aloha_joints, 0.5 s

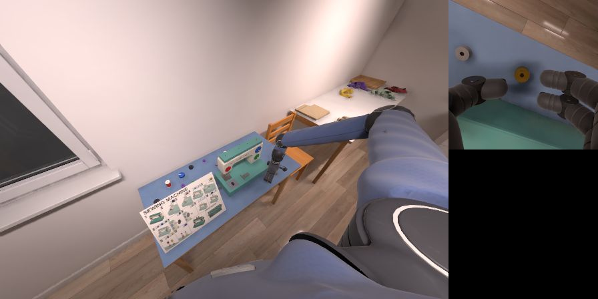R joints 75 63 -118 90 -49 -7 -10, 622 -581 795, -2 0 -100, -59 81 1, 36, tips 0 -30 159, 15 28 160, -15 28 160. Torso joints 927. Base. Head -20 45. Camera 133 -38 1744, 66 -24 -71, -34 -94 0
[1.308, 1.099, -2.057, 1.567, -0.864, -0.118, -0.169, 0.23, 0.000, -0.030, 0.159, 0.015, 0.028, 0.160, -0.015, 0.028, 0.160, 0.927, 0.000, 0.000, 0.000, -0.349, 0.784]

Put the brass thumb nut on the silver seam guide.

[1.258, 1.067, -2.055, 1.511, -0.819, -0.111, -0.186, 0.23, 0.000, -0.030, 0.159, 0.015, 0.027, 0.160, -0.015, 0.027, 0.160, 0.927, 0.000, 0.000, 0.001, -0.349, 0.784]
